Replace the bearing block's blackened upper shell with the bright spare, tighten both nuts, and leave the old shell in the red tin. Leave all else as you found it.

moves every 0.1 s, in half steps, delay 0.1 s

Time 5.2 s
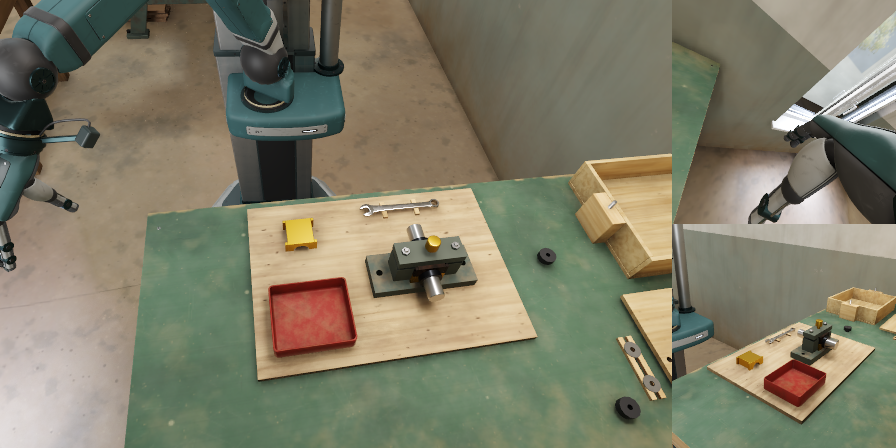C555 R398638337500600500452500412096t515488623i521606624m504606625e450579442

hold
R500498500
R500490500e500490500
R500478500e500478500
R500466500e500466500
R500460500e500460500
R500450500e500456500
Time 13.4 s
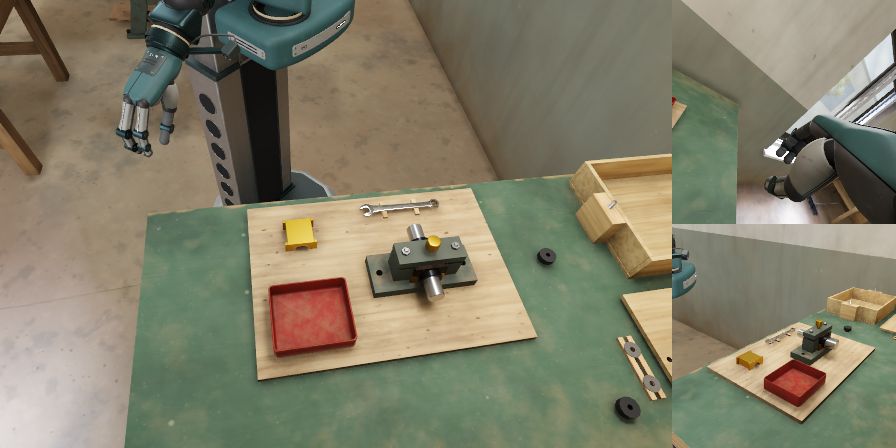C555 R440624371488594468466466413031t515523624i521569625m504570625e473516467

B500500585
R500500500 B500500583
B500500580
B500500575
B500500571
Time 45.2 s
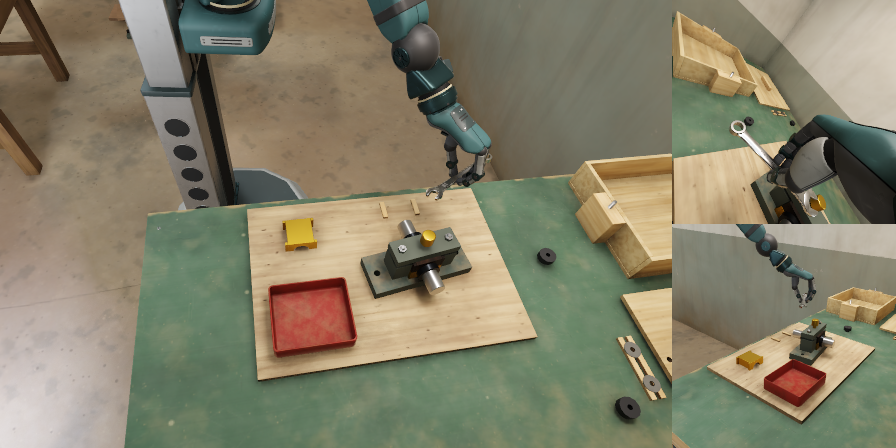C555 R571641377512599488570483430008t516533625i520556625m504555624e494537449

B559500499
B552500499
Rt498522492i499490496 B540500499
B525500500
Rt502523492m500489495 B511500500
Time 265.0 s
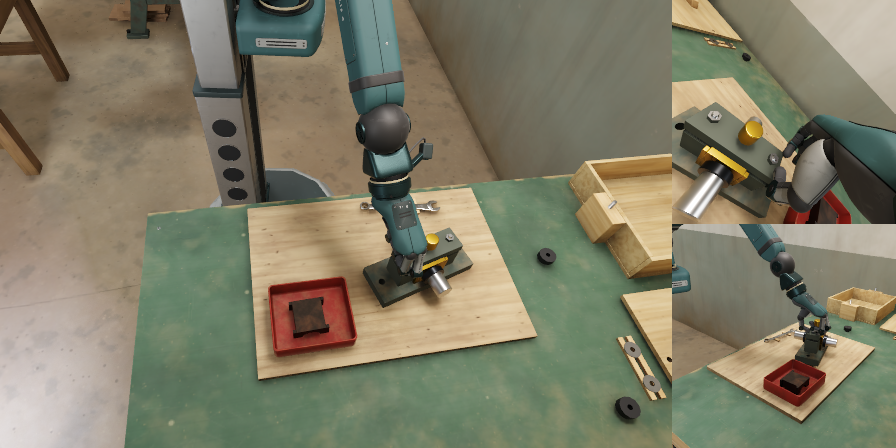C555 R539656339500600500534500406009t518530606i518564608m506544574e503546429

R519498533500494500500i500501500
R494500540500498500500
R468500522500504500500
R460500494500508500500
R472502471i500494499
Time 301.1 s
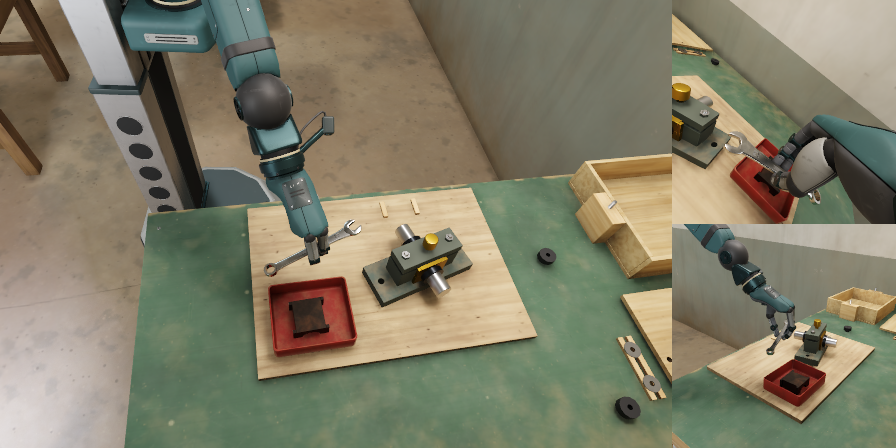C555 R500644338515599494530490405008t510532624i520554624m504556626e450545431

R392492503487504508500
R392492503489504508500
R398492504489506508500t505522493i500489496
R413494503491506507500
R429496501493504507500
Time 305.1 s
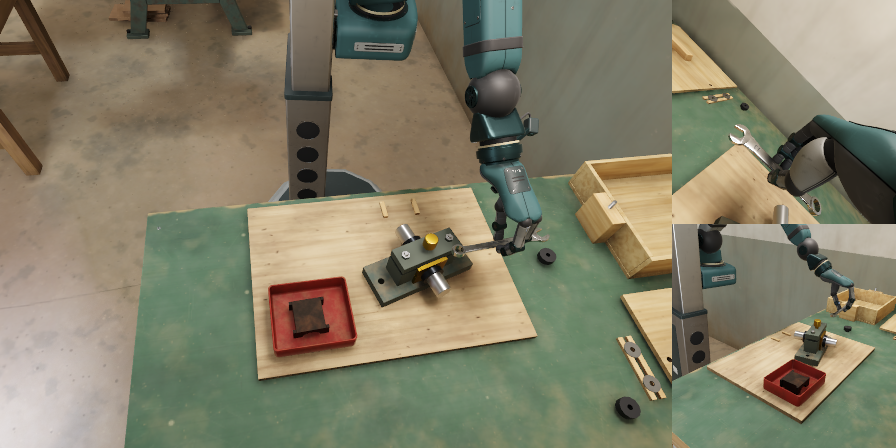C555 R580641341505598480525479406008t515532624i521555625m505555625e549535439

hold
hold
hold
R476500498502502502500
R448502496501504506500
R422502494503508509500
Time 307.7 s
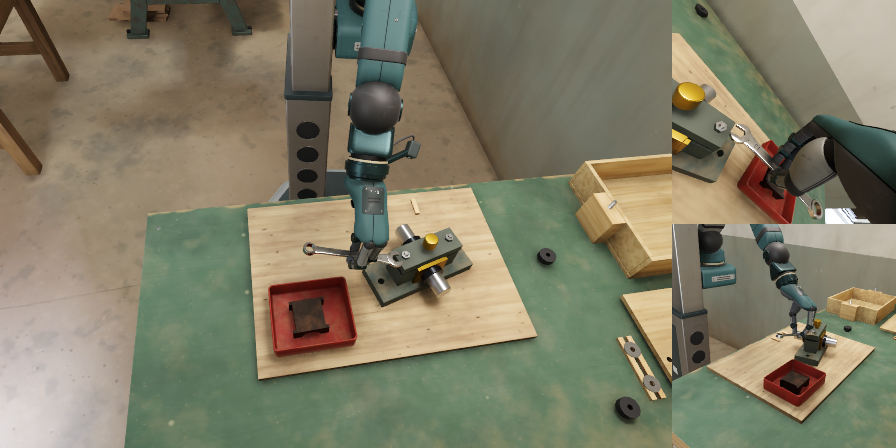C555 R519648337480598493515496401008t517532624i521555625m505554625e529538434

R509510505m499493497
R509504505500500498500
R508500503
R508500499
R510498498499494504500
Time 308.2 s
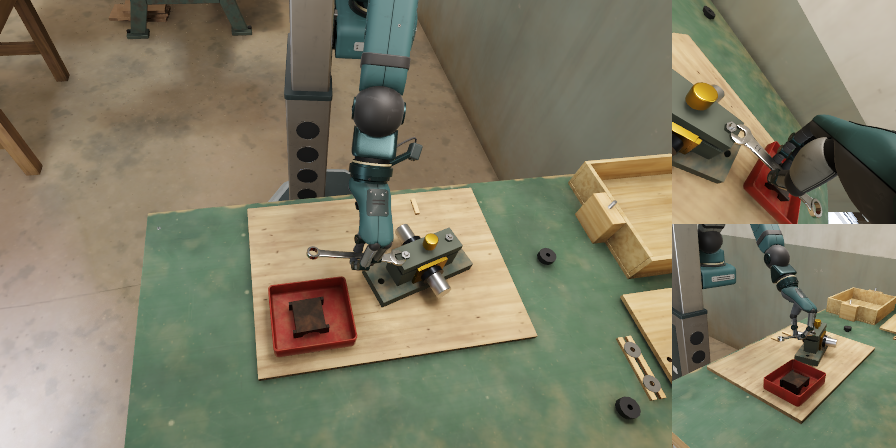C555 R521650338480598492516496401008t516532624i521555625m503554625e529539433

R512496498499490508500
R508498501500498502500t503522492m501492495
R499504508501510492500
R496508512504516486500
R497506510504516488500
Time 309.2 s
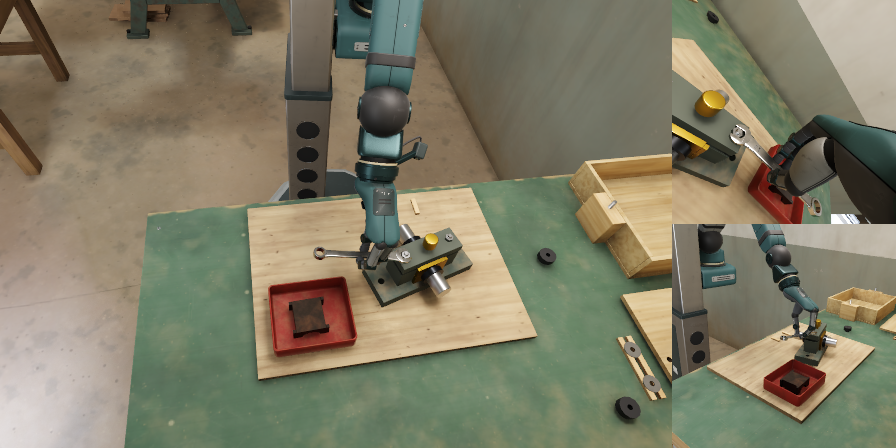C555 R524650338480598492518496402008t516532624i521555625m504555624e530538434

R499504506503510492500
R499506508501512490500
R499502504501506496500
hold
hold
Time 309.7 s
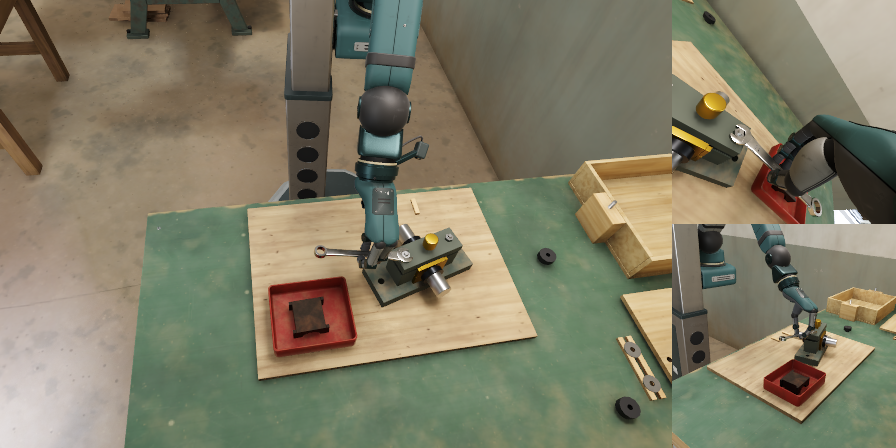C555 R524651339483598494514496401008t516532624i521555625m504555625e530538434

R498502500501508494500
R496506499502518486500
R494508497503524482500
R494510497503526480500
R494510499503526482500
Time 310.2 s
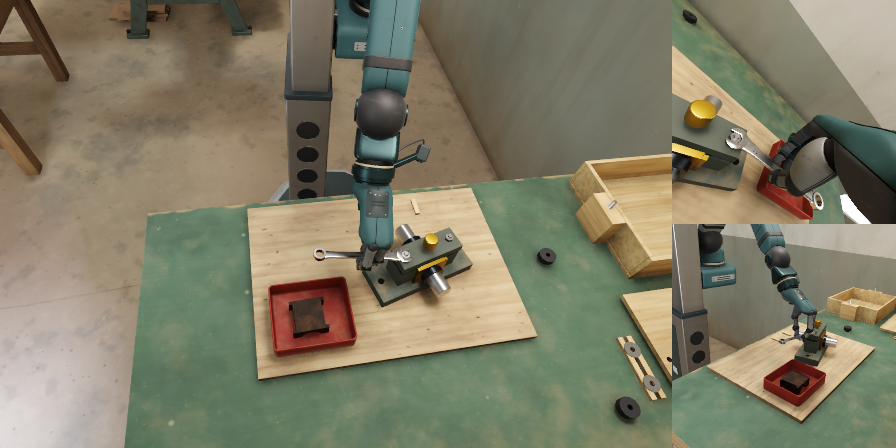C555 R524652339492600497501497400008t515532624i521555625m504556625e530539433

R494508499504522484500
R494504499501514490500
hold
R498498500
hold
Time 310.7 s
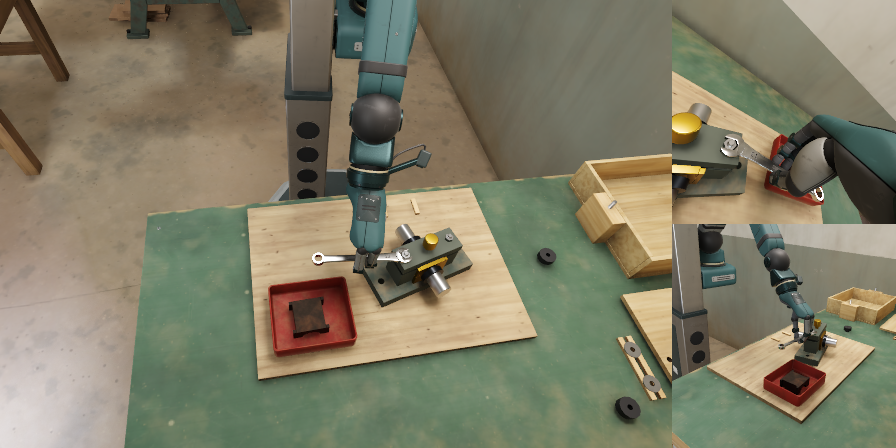C555 R523654339501600499488499401008t513532624i521554625m504557625e529540432

hold
R497498508
R496498516t507522493i499490496m500489495
R497498522
R498500524502500500500
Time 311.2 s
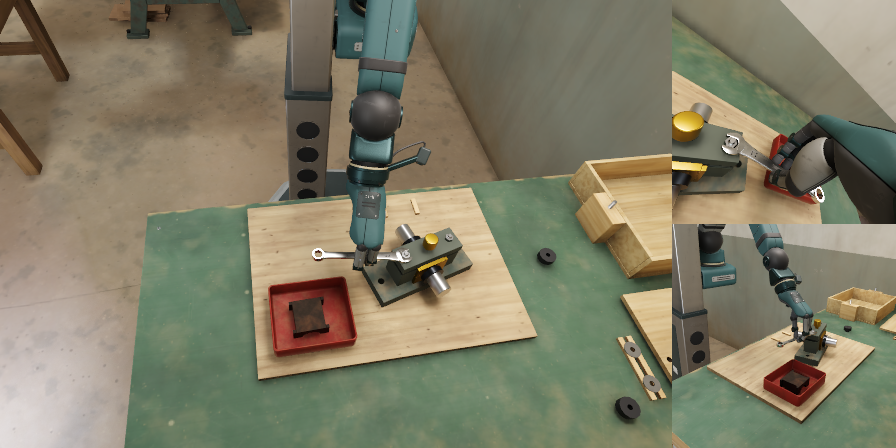C555 R523653340501600498488498401008t514533624i521555625m504557626e529539433

R500500526
R502500525i498486494m501488494
R501500518
Rt503519493
hold
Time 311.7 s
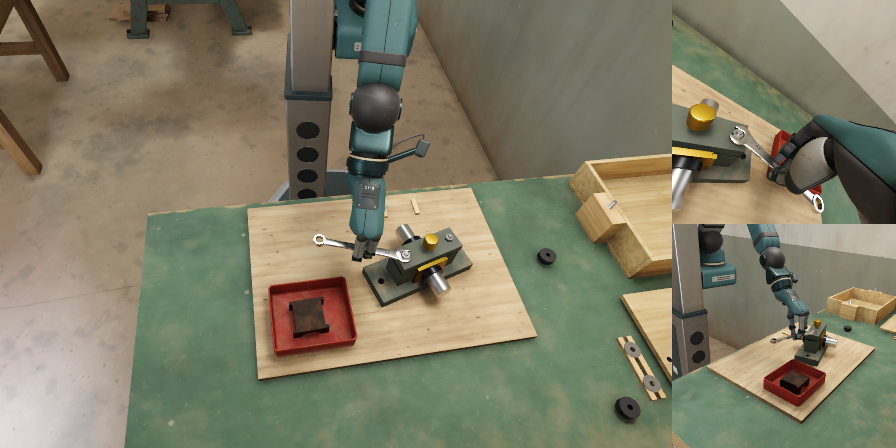C555 R523653344501600498488498401008t517535624i520558626m504557626e529537435

R501502508
R500502510t501518493
R503502519
R508502529500498500500
R508502529
hold
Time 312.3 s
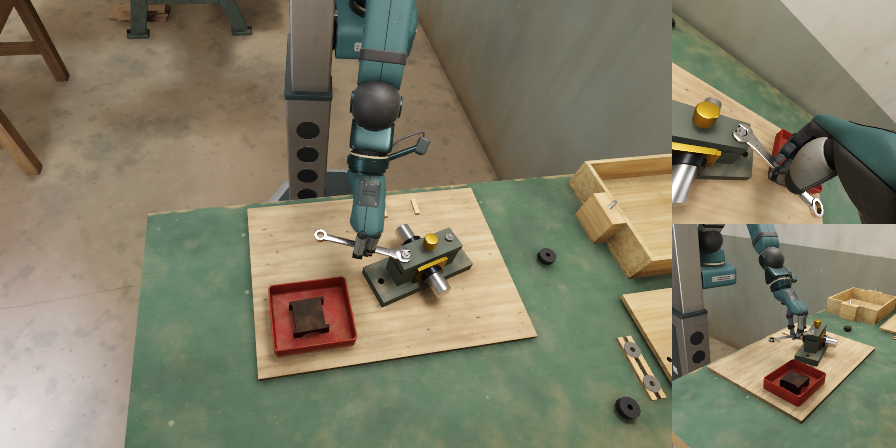C555 R524653346501600498489498401008t516536624i519559626m504557626e529536436

Rt500516494i500481492m501488494
hold
Rt499515495i501481493
R506502515502498500500
R509504520
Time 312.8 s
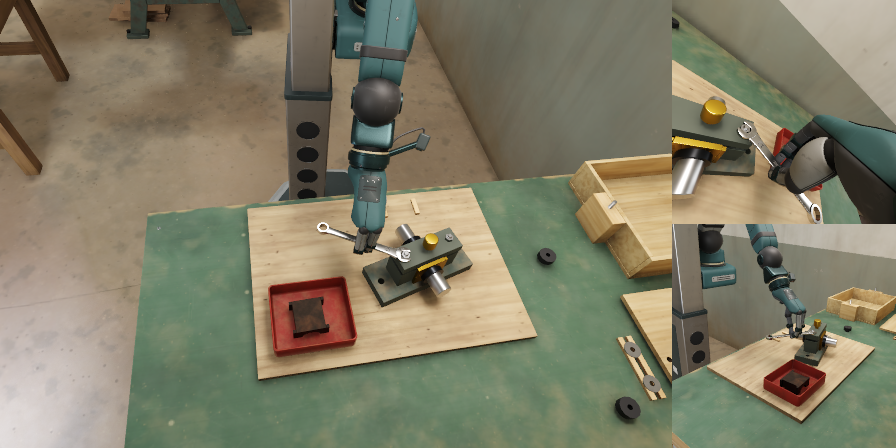C555 R524653347501600498489498401007t517536624i520560626m503556625e529536437

R513504524502498500500t498515494
R514506526
Rt497514494
R510504514t500513495i499482493m501495498
R505502505502498500500
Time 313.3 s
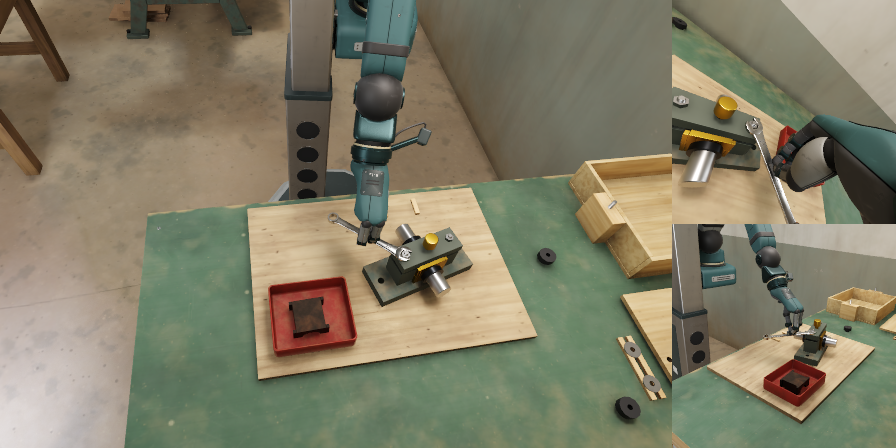C555 R525654351500600498490498401000t515545620i521553625m504548621e530535438

hold
hold
hold
R500500500500500500500t499495504i501502501m499501503
hold
Rt499497503
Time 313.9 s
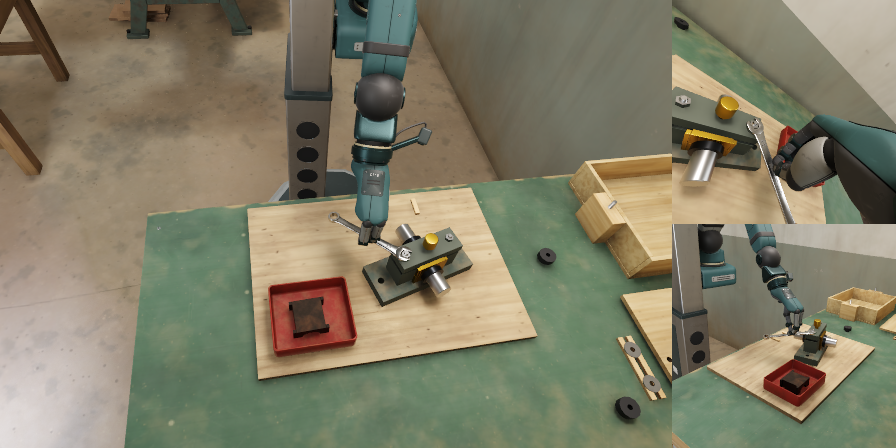C555 R525654351500600498490498401000t516545621i521554625m505550623e530534438

Rt500499501i500498499
Rt501507497i499492497m501497498
Rt502514494i499487495m501494497
Rt502518492i499484494m501493496
Ri499485494
hold
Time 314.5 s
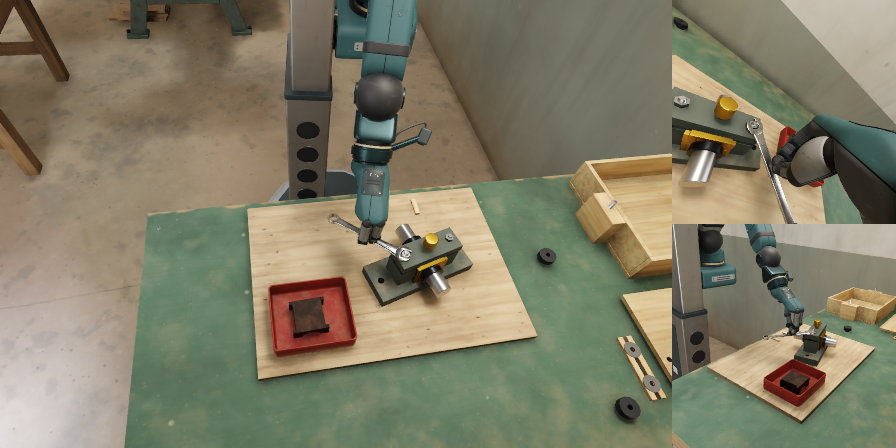C555 R525653351500600498490498401000t516545623i522554625m504549624e530534438

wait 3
R502500502t501511495i498489495m500498498
Rt500497499i499501498m499508500
R502498502t500483502i500513501m500515502
Rt500479502i500516501m500518501
Ri500513501m500514501
hold
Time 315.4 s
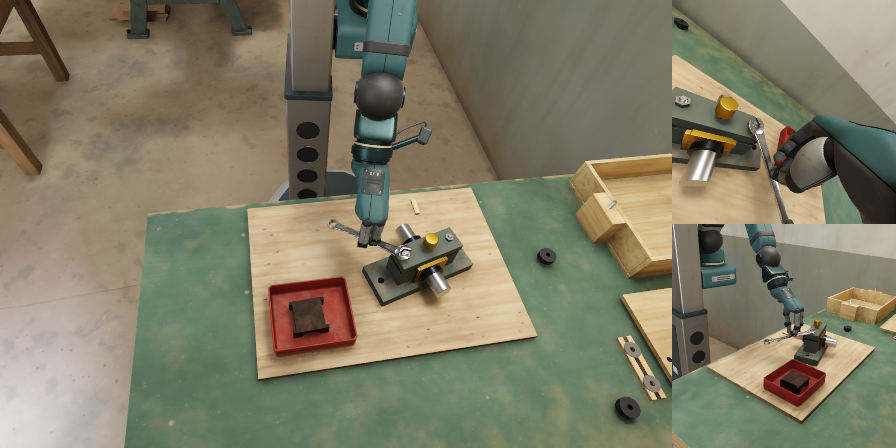C555 R526653351500600498490498401013t515534624i521563626m504561625e530534438

hold
hold
hold
hold
hold
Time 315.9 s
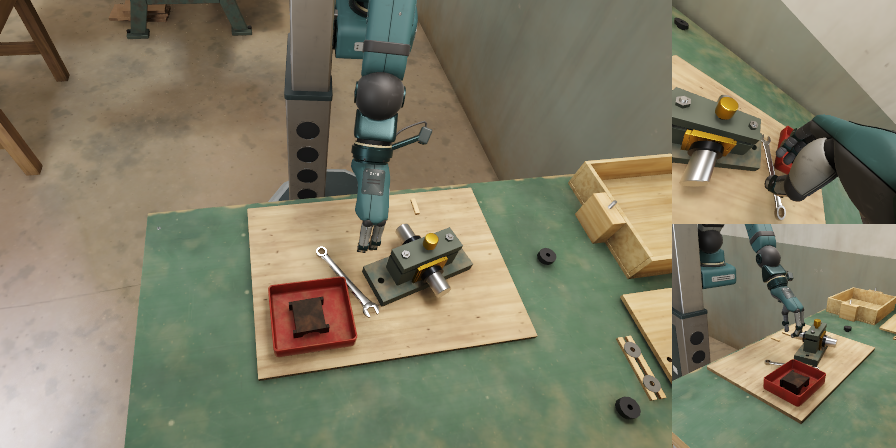C555 R526653351500600498490498401029t515525624i521569626m504569625e530534438

hold
Rt500495501i500506501m500496497
Rt500484502i498519502m501483485
Rt500474501i496528500m502475465
Rt500471499i495527498m502480456
Rt500477497i496519496m501492466
Rm501498485
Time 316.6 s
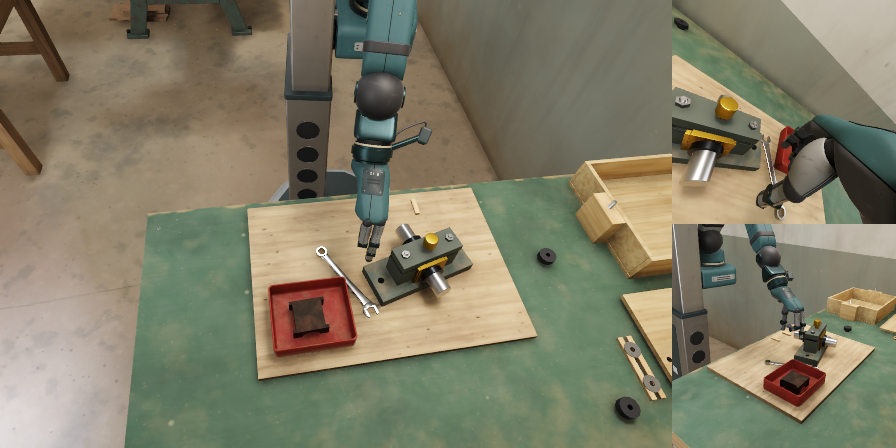C555 R526653351500600498490498401054t515501626i518596627m506544592e530534438

Rm500500495
Rm500500497
Rt500504501i499493501
R493502503499506496500t500516501i499483501
R487502504497512493500i500483501
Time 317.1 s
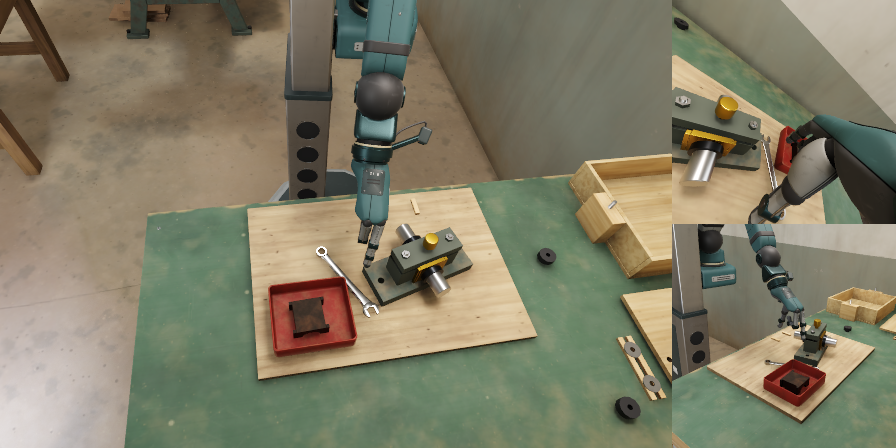C555 R526653351500600498490498401070t515489623i515604624m506543575e530534438

R481502505495516491500t500512500i500487500
R481502507496518489500t500510499i500487500
R481504507496518489500t500513500i500487500
R479504507496518489500t500513500i500487500
R479504507496518489500t500512500i500495500
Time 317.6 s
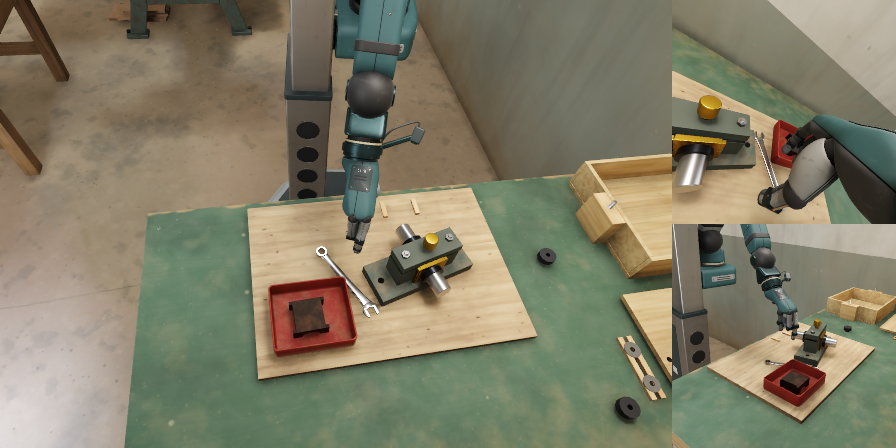C555 R522654352508600494476496403037t515510624i515579625m506543574e528534439

R479504507496518489500t500504500
R479506507495518491500t500504499i501493499m500500499
R479508507495516491500t500501500i500498500m500501500
R481510507495516491500t501506499i501493499
R481510507496518489500t501517497i501485497m500500497
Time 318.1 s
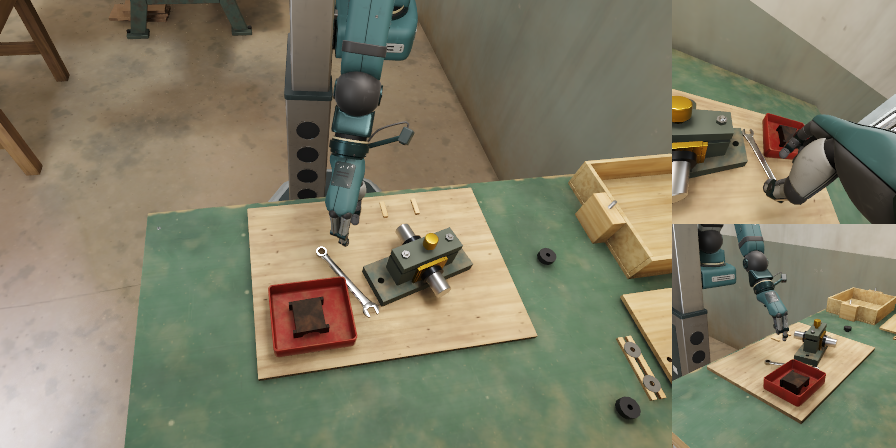C555 R517655354515598488461495408021t515520624i516570625m506543573e526534439

R479510507496518489500t500502500i500498500m500500501
R479512507496516489500t499497501i499506501
R481514507495516491500m500500502
R481516507493516491500
R481518507493516491500
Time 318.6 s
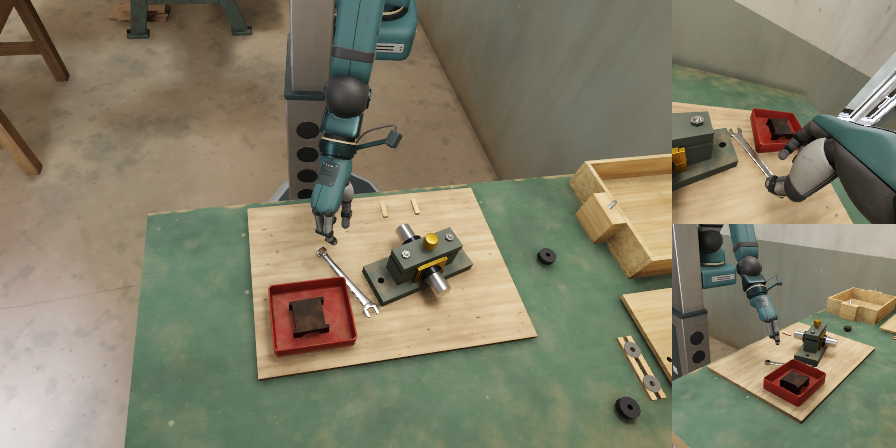C555 R512658355522596482447496415018t515524624i515570625m506544574e523536438

R481518507496516489500
R481518507496516489500
R480520509493516491500
R480522509493516491500
R481520507495516491500
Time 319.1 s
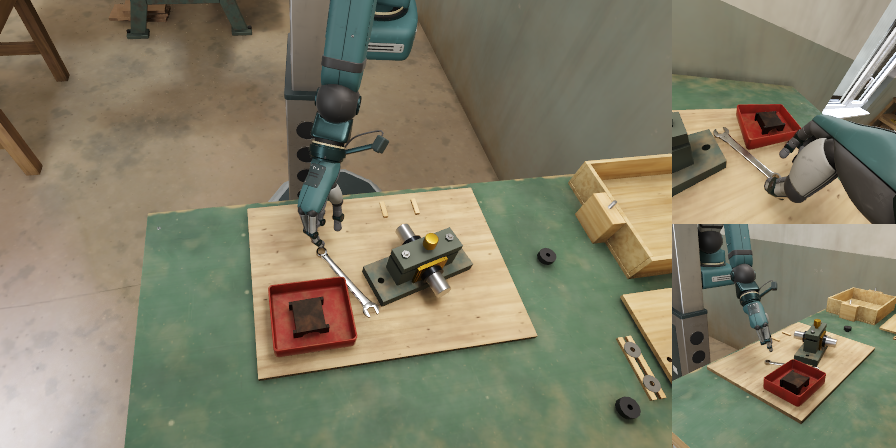C555 R508663357527592473435497424020t515522624i515572625m506544574e520539435

R483520508496516489500
R483520508493516491500
R483518506493514493500
R485516504497510493500
R491508503499506496500
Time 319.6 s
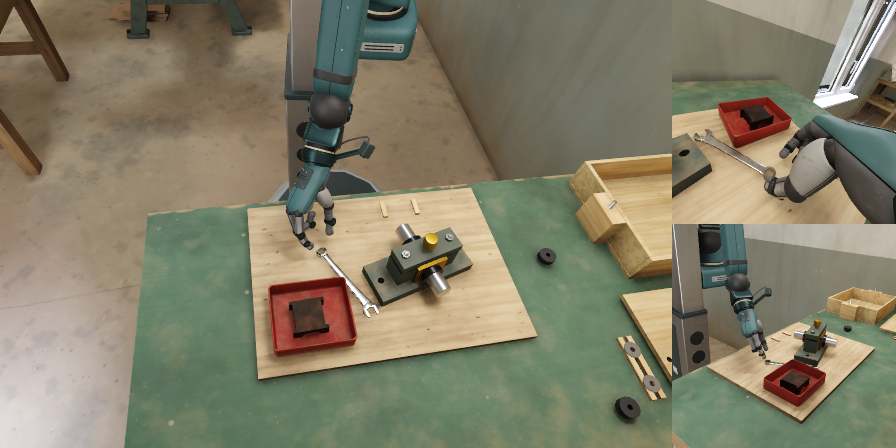C555 R504668358531588464425499434020t515522624i515572625m506544574e517543432

hold
R500500502
hold
R500502500
R505512491500498500500
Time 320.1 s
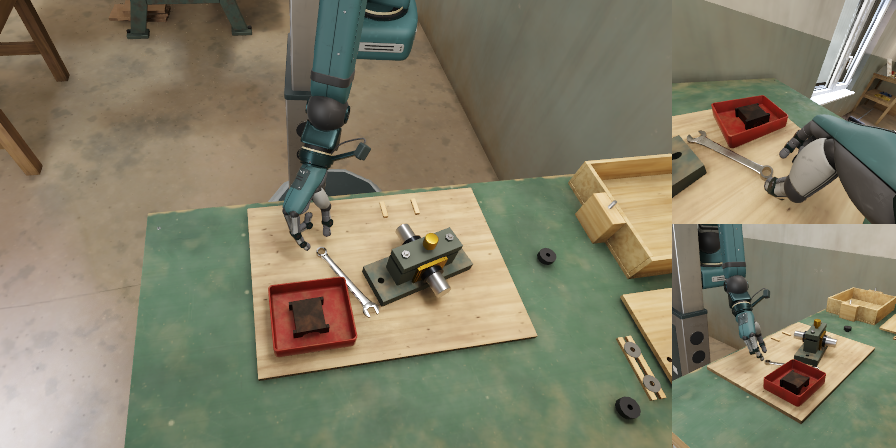C555 R503669358531587463423500436020t515522624i515572625m506544574e516543432

R513524482500496500500
R513530484
R507526491
R503514496
hold
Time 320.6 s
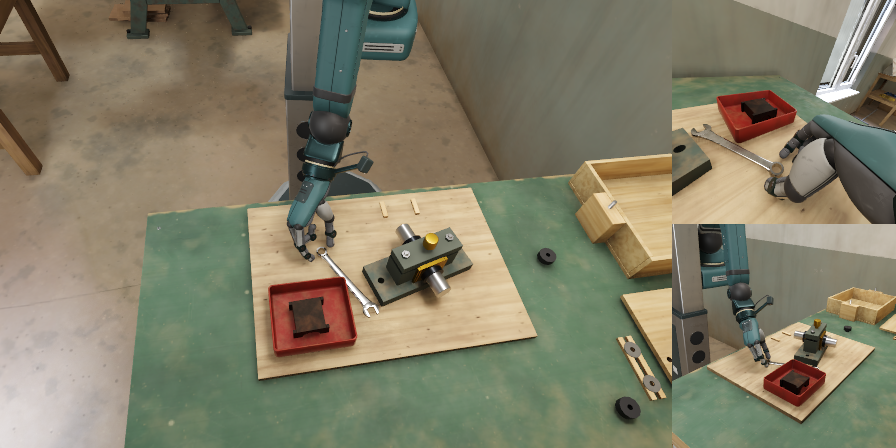C555 R505675355532587464425501434020t515522624i515572625m506544574e516548428

hold
R500502502499508494500t500499500
R498500502498514488500
R498500502500512490500
hold
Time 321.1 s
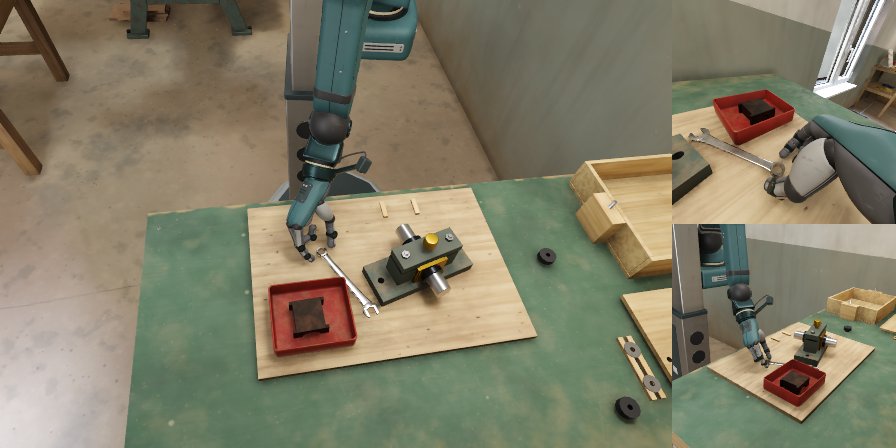C555 R505674355535585461421504439021t515522624i515572625m506544574e516548427

hold
Rt500505500i499496500
hold
Ri500496500
Rt500504500i500495500
Rt500503500i500495500
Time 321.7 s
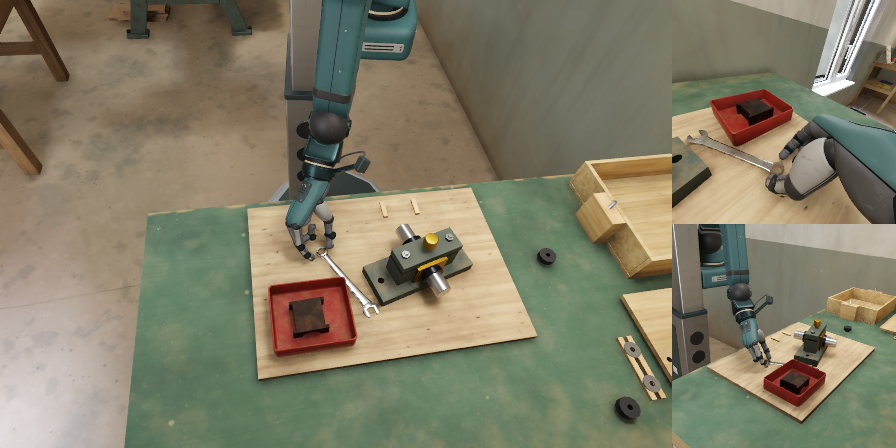C555 R505674355535585461421505439015t515526624i515569625m506543574e516548427

Rt500503500i500495500
Rt500504500i500495500
Ri500495500
Rt500504500i500495500
Rt500499500i501494500
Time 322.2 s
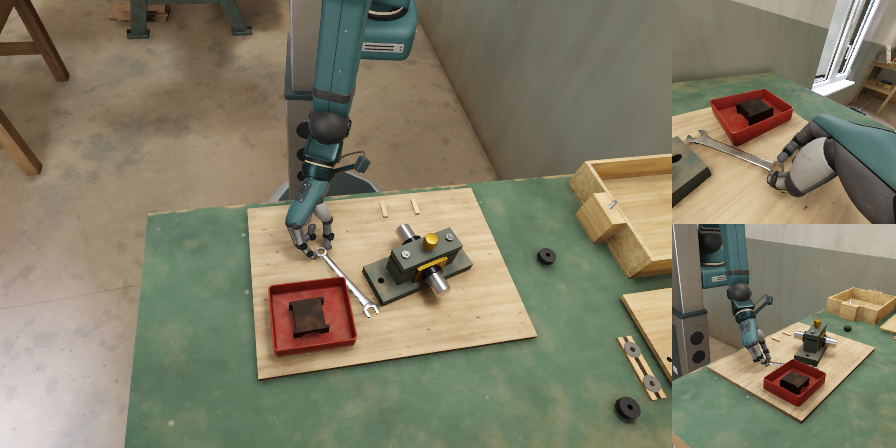C555 R505674356535585461421505439007t515531624i515563626m506543574e516548427

Rt500502499i500496499
Rt500507498i501492497m500500498
Rt501512497i501492497m500500497
Rt501510498i501493498
Rt500505499i500497499m500500497
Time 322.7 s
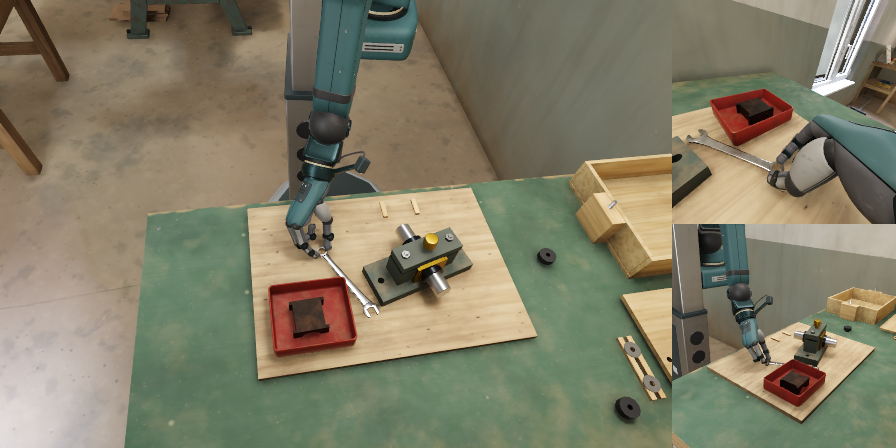C555 R505675356535585461421505439006t515531624i516560625m506544573e516548427

Rm500500497
Rm500500497
Ri501496499m500500497
hold
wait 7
R500496500
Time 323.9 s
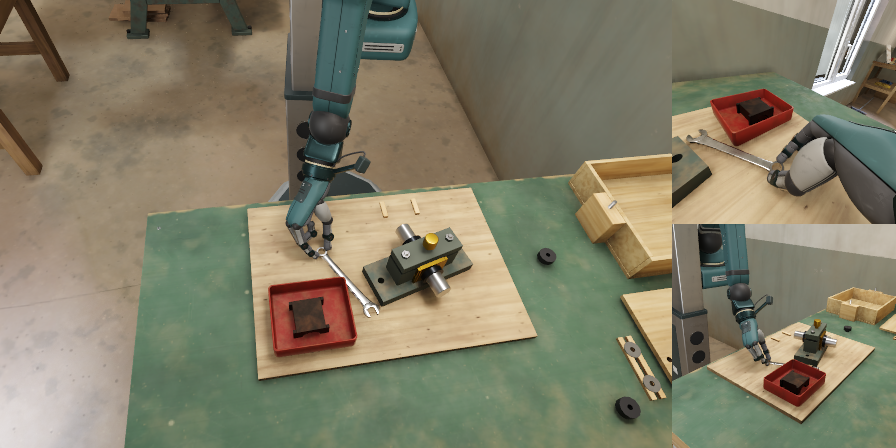C555 R505674356535585461421505439006t515532624i516561626m506544567e516548427

R500492500
R500486500t500506499i500495499m500500499
R500482500t500504499i500495499
R500474500t500503499i500496499
R500466500t500503499i501496499m500501499
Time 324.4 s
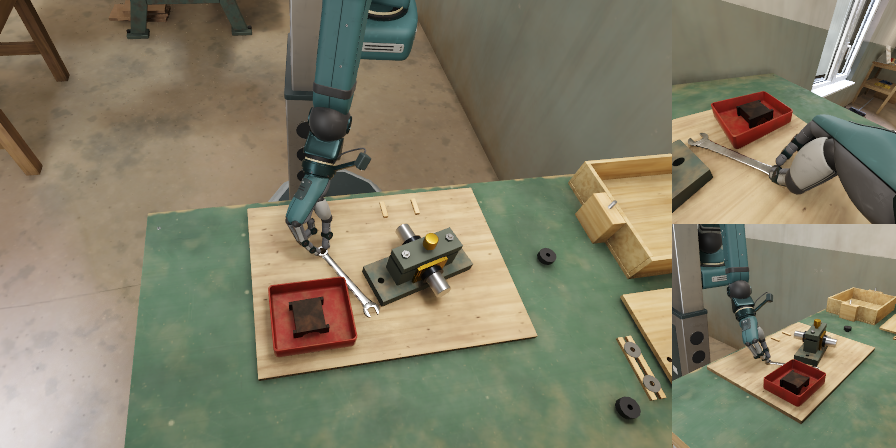C555 R505672356535585461421505439000t516537623i516557625m506544566e517546429

R502470500500500500500t499500501i500499501m500500508
R502484498
Rt500500502i500499502
R500500500t500503501i500496501
Rt500504500
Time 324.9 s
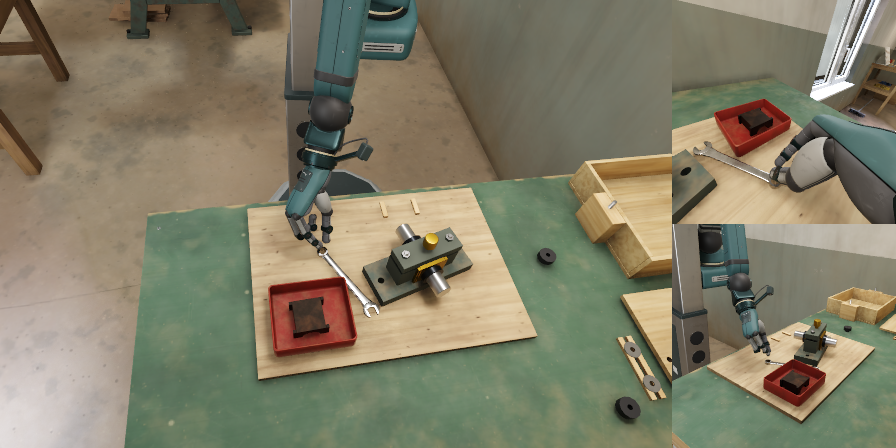C555 R505667355536585461421505439000t515537624i516555626m506544574e518543432

R500500500t500505500
Rt500501500i500503501
Rt499487503i498517503
Rt499469502i498533502
Rt501460500i499544498
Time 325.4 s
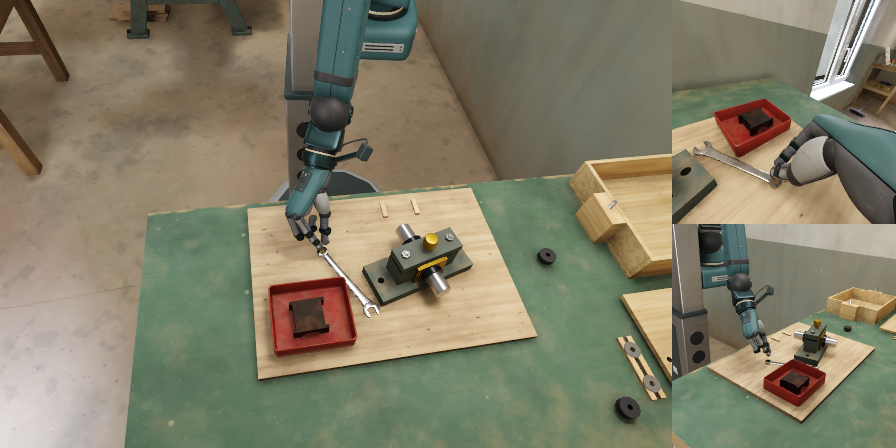C555 R505667355536585461421505439000t515538625i516557627m506544574e518543432

Rt501461496
Rt501474496i501520497
Rt500485497i501511497
Rt500493498
Rt500499500i500498501
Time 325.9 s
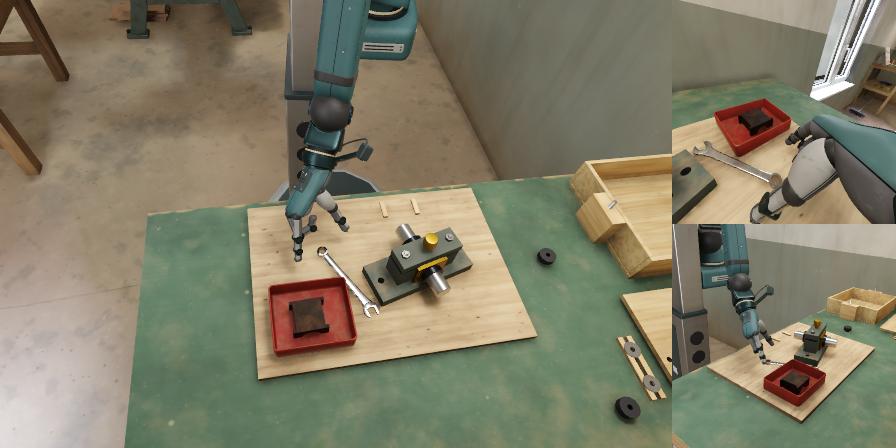C555 R505667355536585461421505439068t515491624i515603625m506544574e518543432

R500502500t500514501i500487501
R502506500498498502500t500516499
R502510500495498503500i500489496
R502512500t500508493i500491488
R502512498496498501500t500510487i500489482
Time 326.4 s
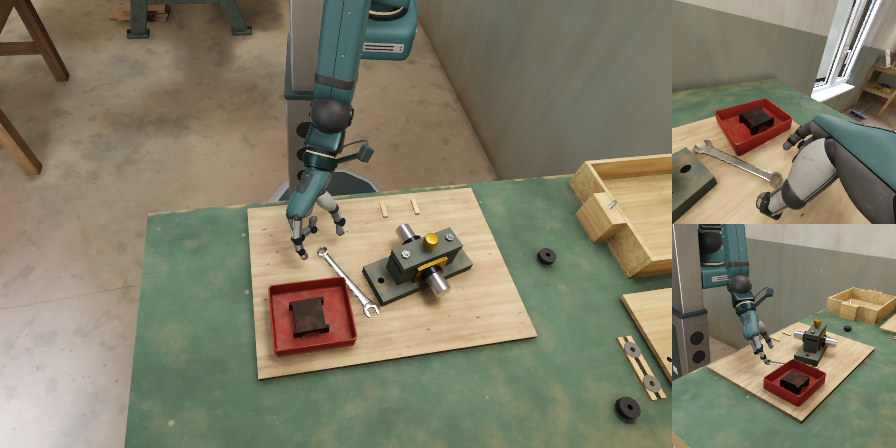C555 R505668355535585460421503438046t515504623i516588624m506544574e517544431

R502510498495498503500t501511485i501490486
R502510500495498503500t501512488i501490492
R502512500496498501500t501512494i501490498
R502512498496498501500i501495500
R502510498496498501500t500503499i500495500
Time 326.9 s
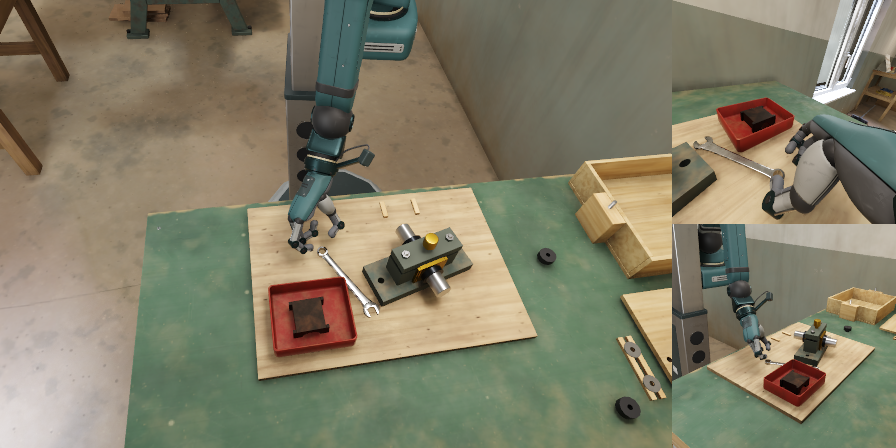C555 R506671355534584457422499437021t517521607i517571608m506544574e517546429

R502508498i500497500
Rt500499500
R500500500t500502500
Rt501504500i500499500
Rt500501500i500499500
Rt500501500
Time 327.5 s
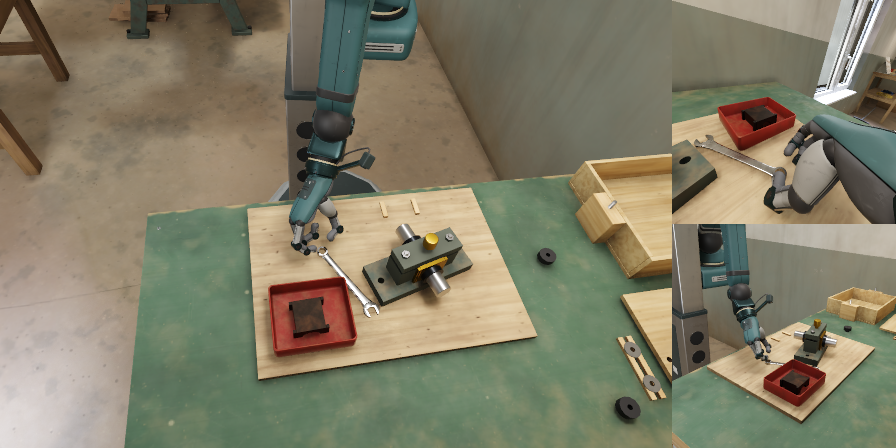C555 R506672355533584456422498437016t517525606i517567608m506544574e517548427

Rt500502499i500497499m500500499
Rt500501500i500499500m499500500
Rt500502499i500498499m500500499
Rt501500501i500501501m500500501
hold
Rt500500501
R500506500i500501500
R500514500
R500520498
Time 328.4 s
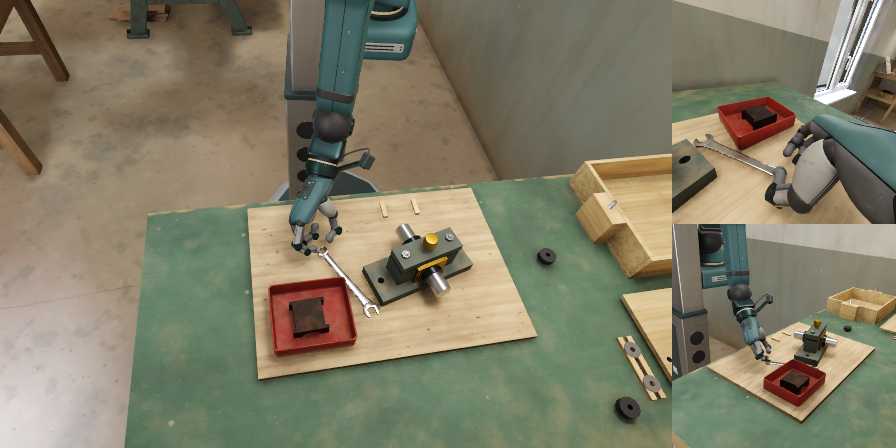C555 R506673355533584456422498437013t517527607i518566608m506544575e517548427

R500520498
R500520500
R500520500
R500516500
hold
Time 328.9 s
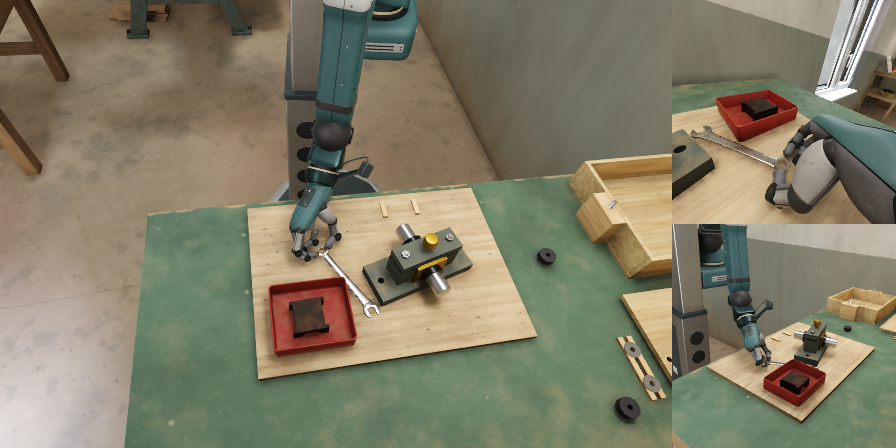C555 R506678354533584456422498437013t517528607i518567608m506544575e516553424

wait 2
Rt500501500i500499500
Rt500505500i500495500
hold
Ri500495500
Rt500501500
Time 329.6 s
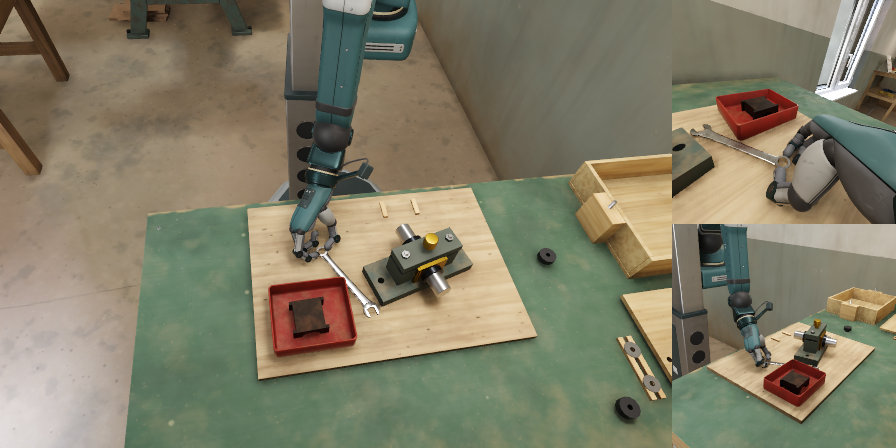C555 R506679354533584456422498437008t517531607i518563608m506544575e516553424

Rt500500498i500497498m500500499
Rt501502497i501495497m500500497
Rt501505497i501493496
Ri501495498m500500497
Rt500507498i501493498m500500497
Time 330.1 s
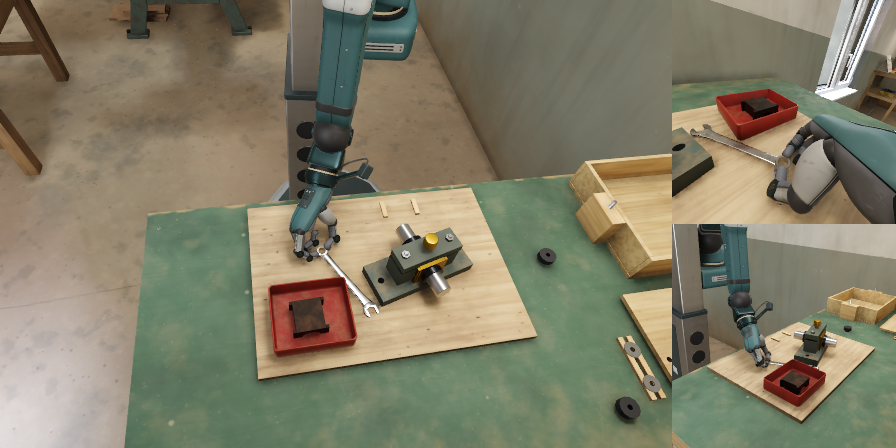C555 R506679354533584456422498437006t518531606i518561607m506544572e516553424

Ri501493497m500500497
Ri501492497m500500497
Rm500500497
hold
R500498500m500500497
R500494500
R500488500m500500497
